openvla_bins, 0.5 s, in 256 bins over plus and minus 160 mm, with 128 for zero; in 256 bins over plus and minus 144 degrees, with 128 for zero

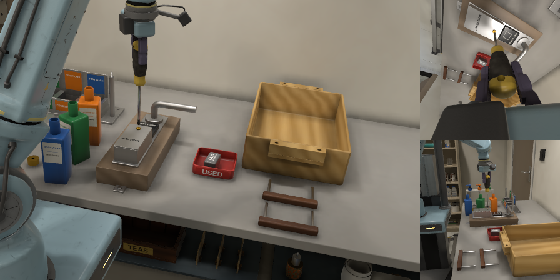R -147 -177 1030, -6 86 50, -45 -47 76, 31. Camera 632, 9 -87 -49

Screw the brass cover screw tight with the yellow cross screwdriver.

124 137 133 127 136 133 78
